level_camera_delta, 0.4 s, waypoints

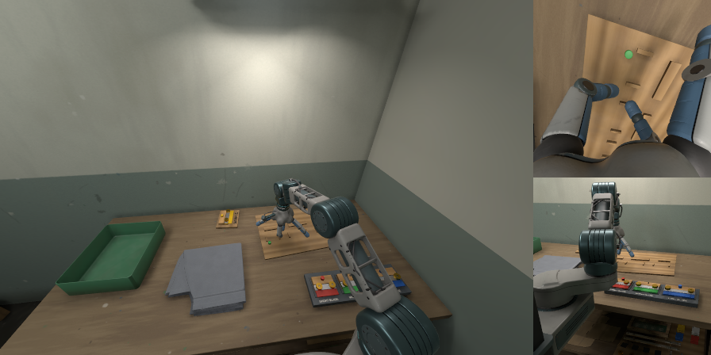R 75 692 616, 1 100 0, 29 0 96, 21, tips 0 -20 157, 124 0 138, 0 20 157, -124 0 138. Base. Camera 770, 0 52 85, 100 0 0

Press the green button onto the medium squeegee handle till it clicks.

R443512482500506501501t500500500i500500500m500501500r500500500 B500500500
